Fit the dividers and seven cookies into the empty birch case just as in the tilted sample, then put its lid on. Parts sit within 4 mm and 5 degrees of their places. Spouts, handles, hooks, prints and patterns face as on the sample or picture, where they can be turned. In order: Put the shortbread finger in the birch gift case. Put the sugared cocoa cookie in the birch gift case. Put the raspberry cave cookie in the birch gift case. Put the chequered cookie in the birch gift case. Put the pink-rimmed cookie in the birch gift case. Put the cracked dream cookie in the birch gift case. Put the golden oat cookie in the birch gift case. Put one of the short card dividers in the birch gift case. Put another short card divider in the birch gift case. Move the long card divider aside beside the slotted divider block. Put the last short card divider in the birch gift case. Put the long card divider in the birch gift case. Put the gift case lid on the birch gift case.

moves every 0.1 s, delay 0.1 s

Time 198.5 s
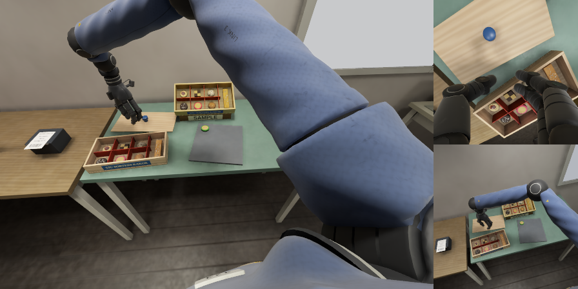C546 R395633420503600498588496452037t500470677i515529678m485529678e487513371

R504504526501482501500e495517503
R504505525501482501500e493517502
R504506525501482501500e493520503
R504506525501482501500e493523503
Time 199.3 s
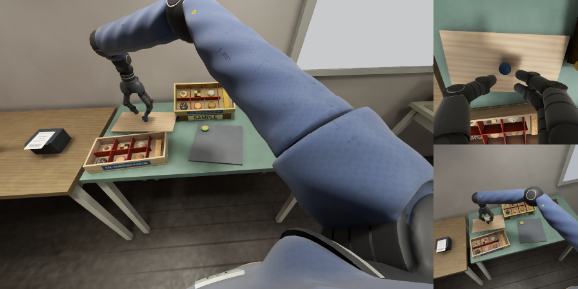C546 R399639441500600500600500501037t500470677i515529678m485529678e484525373

R500500502501497500500e495512500
Re495510500
hold
hold
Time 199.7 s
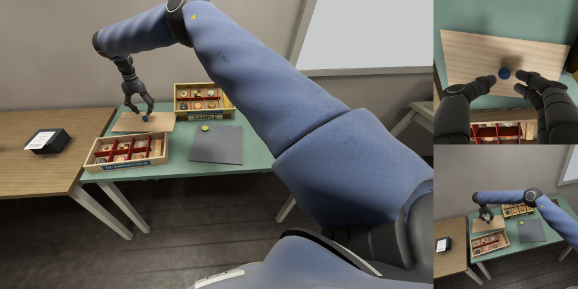C546 R399640443500600500600500504037t500470677i515529678m485529678e484526374

hold
hold
R500499498
R500500498
hold
R500499498
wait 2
R501489497t500492500i500508500m500508500
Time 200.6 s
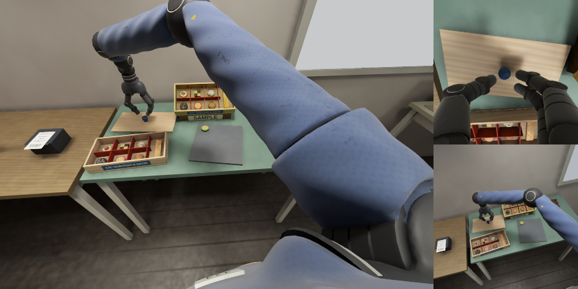C546 R399640442500600500600500503037t500470677i515529678m485529678e484526374

R501481493t500483500i500517500m500517500
R504481477t500476500i500524500m500524500
R508490460499499499500t500473500i500527500m500527500
R510495450499499498500t500473500i500528500m500528500
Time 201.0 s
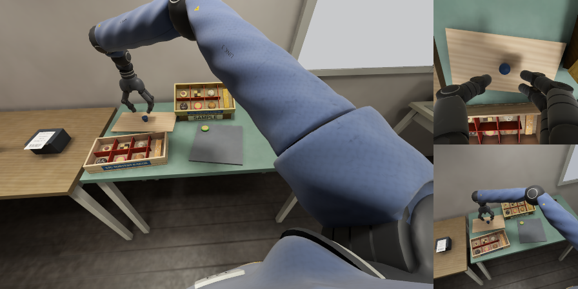C546 R400635436500600501600500504073t500451677i515547678m485546678e491519375

R510497447500498498500t500474500i500526500m500526500
R509499446500498497500t500472499i500528500m500523500e515487502
R509499446499498497500t500480500i500523499m500518500e509489500
R509500446499498497500t500489500e507491500
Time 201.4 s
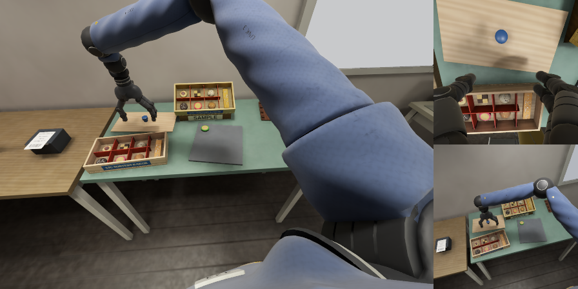C546 R404634415503600501600497506140t500417677i515581679m485578679e500512377

R510499446499498497500t500496500m500510499
R510499445499498497500t500496499i500501500
R509499446499498497500t500497499
R509499448499498497500m500501500
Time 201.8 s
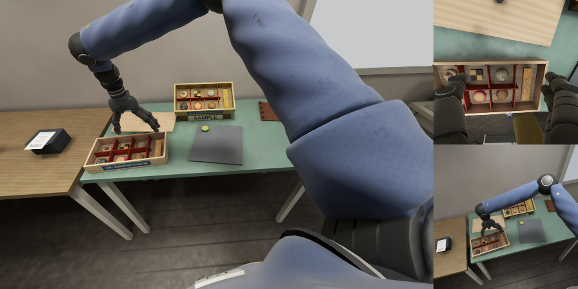C546 R408634393507600502599493509153t500409677i515591678m485590678e503508377

R508499452499498497500
R506499462
R504499473499499498500
R502499486
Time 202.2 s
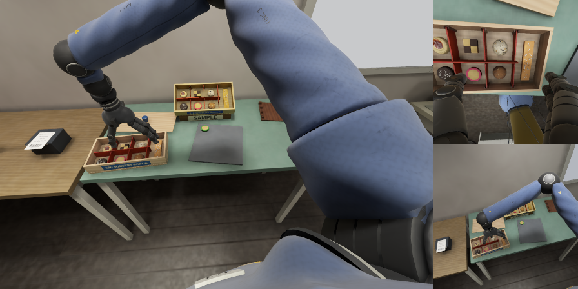C546 R411634376509600502599490511153t500408676i515591678m485591678e503506376

hold
hold
R500499499
R500500499
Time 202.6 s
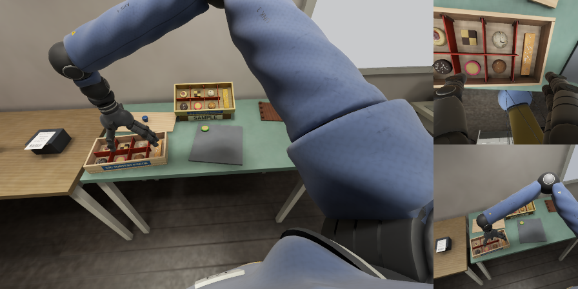C546 R411634374510599501599490512153t500408676i515590678m485591678e503506376

R500506498
R499514498
R499523498e492514502
R499527499
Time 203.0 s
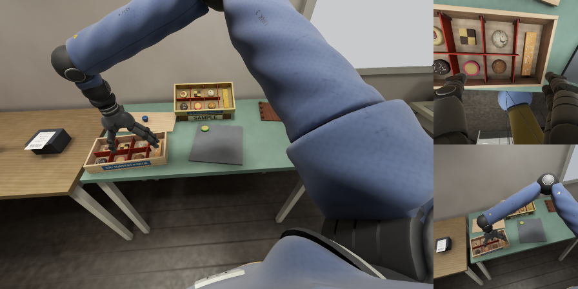C546 R411638373510599501599489512153t500408676i515590678m485591678e501509377

R500524499
R499517499
R500509498
hold
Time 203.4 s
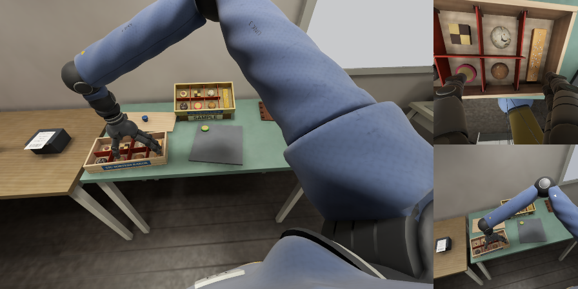C546 R411648373511599501599489512153t500408676i515590678m485591678e500514378

hold
hold
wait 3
R499499500
hold
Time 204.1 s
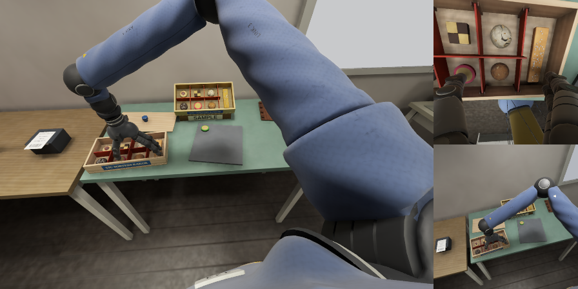C546 R411648373510599501599490512153t500408676i515590678m485591678e500514378

hold
hold
R500500498
R500502498
R500504499
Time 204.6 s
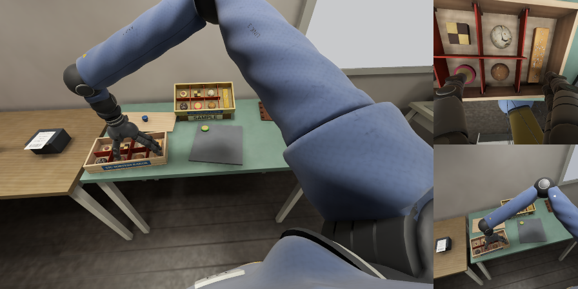C546 R411649373510599501599490512153t500408676i515590678m485591678e500515378

R499505499
R499504499501500500500
R500497499
R501497499500500499500t500502501
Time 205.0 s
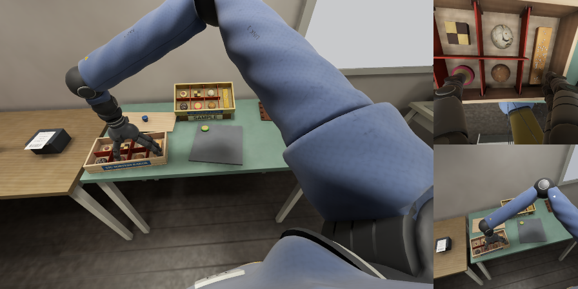C546 R411649374509600501599490512153t500407676i515590678m485591678e500515379

hold
hold
hold
hold
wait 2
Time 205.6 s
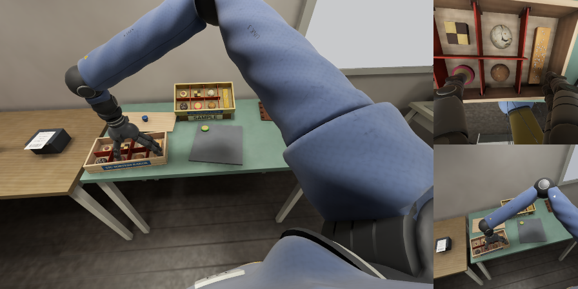C546 R411649374510599501599490512153t500408676i515590678m485591678e500515378

hold
R500500500
R500500501
R500499501
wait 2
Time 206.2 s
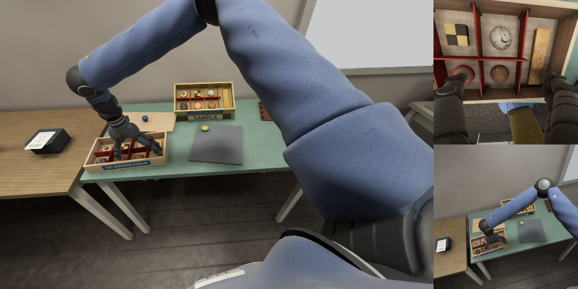C546 R411649374510599501599490512153t500408676i515590678m485591678e500515378

hold
R499493499
R499485499
R499474499
R500468498
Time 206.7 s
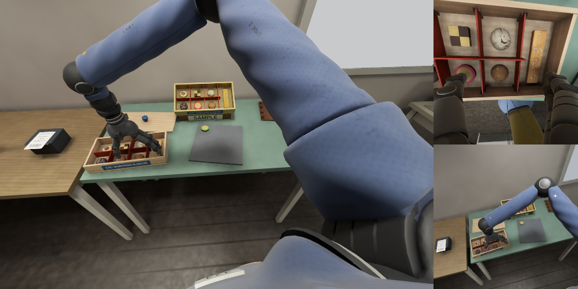C546 R411644374510599501599490512153t500408677i515590678m485591678e501512377

R499469498
R499476499
R500487499
hold
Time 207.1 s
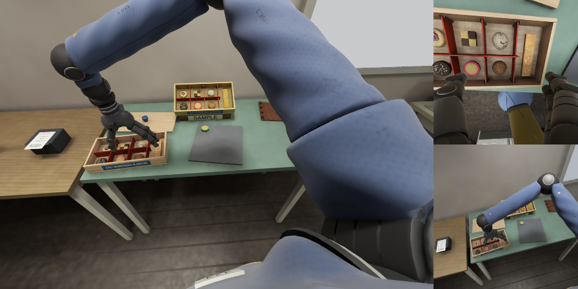C546 R411634374510599501599490512153t500408677i515590678m485591678e503506376

hold
hold
R508498502
R519498507
R533498513e530496509
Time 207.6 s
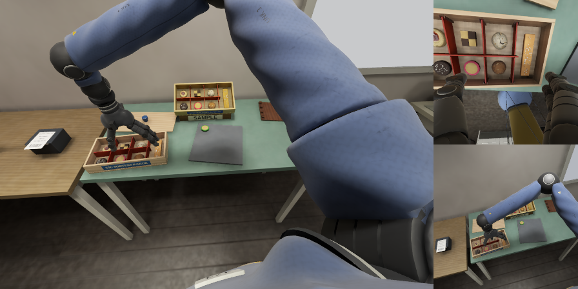C546 R414634375511599501599489512153t500408677i515590678m485591678e507506377

R542499516
R548498518
R549498518
R547497518
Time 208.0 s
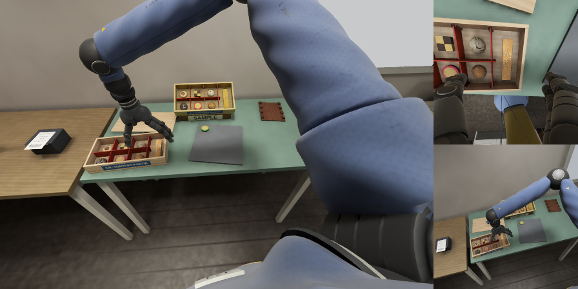C546 R431634382510600501599490512153t500408677i515590678m485591678e525504381

R544498517e539497505
R534498513
R523498508
R512498504
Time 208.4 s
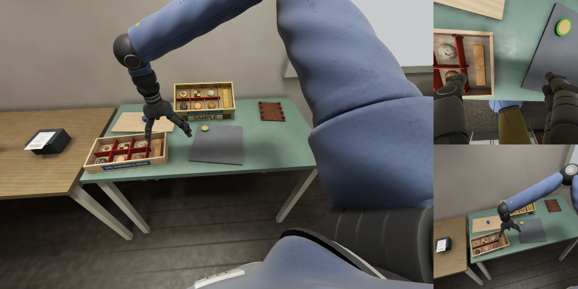C546 R448634389510600501599490512153t500408677i515590678m485591678e538502383

hold
hold
hold
hold
